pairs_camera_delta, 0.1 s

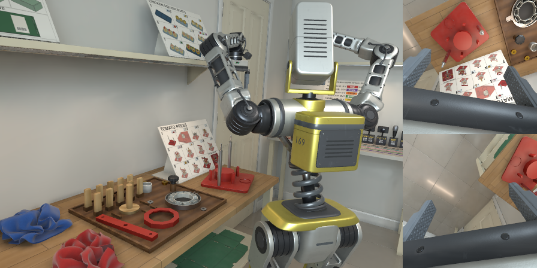R 502 -238 1317, -4 98 20, -97 1 -26, 110. L 148 -212 1311, -3 99 15, -94 2 -34, 110. Base. Camera 522, 4 -98 -20

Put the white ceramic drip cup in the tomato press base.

R: position x=+0 y=+0 z=+0 | L: position x=-21 y=+37 z=+0 rotation rx=-3.1 ry=-7.8 rz=-2.4 | base forward=+0 left=+0 turn_left=+0.0
